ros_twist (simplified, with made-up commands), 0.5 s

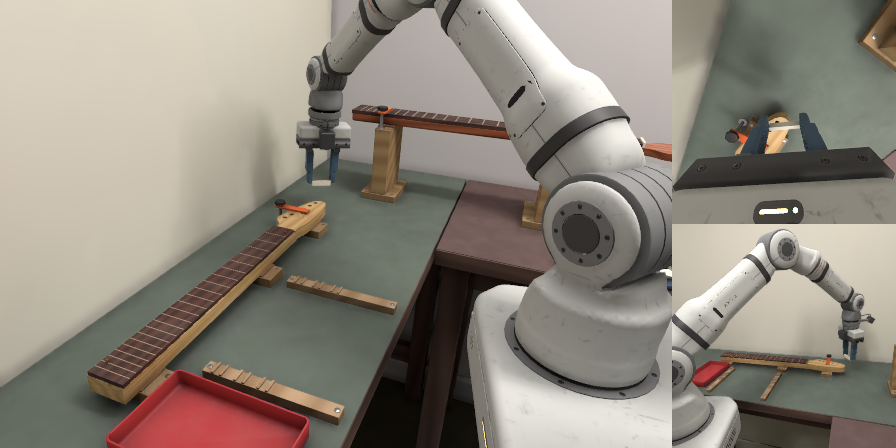R 468 -507 915, 4 0 -100, -92 -39 -3, 41. Camera 281 487 1283, 13 -89 -43, -99 -16 4

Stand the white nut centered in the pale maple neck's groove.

twist: {linear: {x: 0.036, y: 0.180, z: 0.000}, angular: {x: 0.02, y: -0.06, z: -0.69}}
gripper: {position: 0.031}
